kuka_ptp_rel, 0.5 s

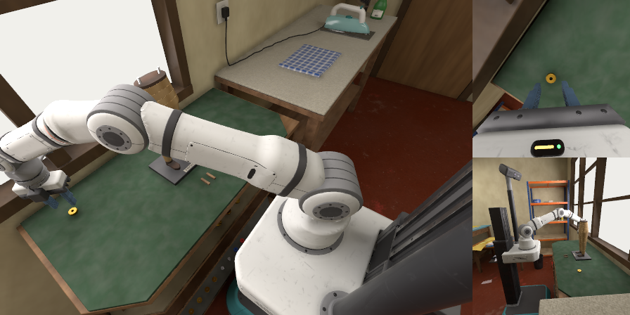R joints -28 64 52 0 64 -109, 701 342 838, 0 0 -100, -68 -74 0, 42. Torso joints 481. Base. Camera 48 319 1443, 40 -53 -75, -81 -58 -2

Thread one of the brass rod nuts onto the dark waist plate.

PTP_REL {A1 -0.01, A2 2.08, A3 -0.22, A4 0.00, A5 -1.85, A6 0.01}
